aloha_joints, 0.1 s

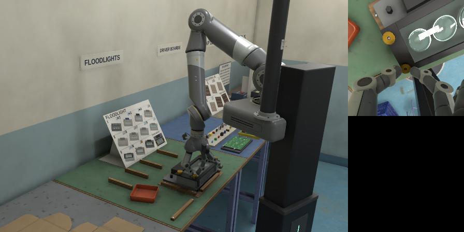R joints -14 56 21 140 60 -26 77, 282 174 114, 0 -1 -100, -9 -100 1, 16, tips 0 -21 176, 30 125 157, 0 19 178, -30 122 159. Torso joints 989. Base. Camera -789 1114 830, 76 -57 -31, -59 -81 4
[-0.245, 0.971, 0.374, 2.451, 1.047, -0.454, 1.350, 0.11, 0.000, -0.021, 0.176, 0.030, 0.125, 0.157, 0.000, 0.019, 0.178, -0.030, 0.122, 0.159, 0.989, 0.000, 0.000, 0.000]

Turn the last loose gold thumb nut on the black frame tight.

[-0.357, 0.940, 0.277, 2.450, 0.894, -0.374, 1.003, 0.11, 0.000, -0.021, 0.176, 0.030, 0.124, 0.157, 0.000, 0.019, 0.178, -0.030, 0.125, 0.156, 0.989, 0.000, 0.000, 0.000]
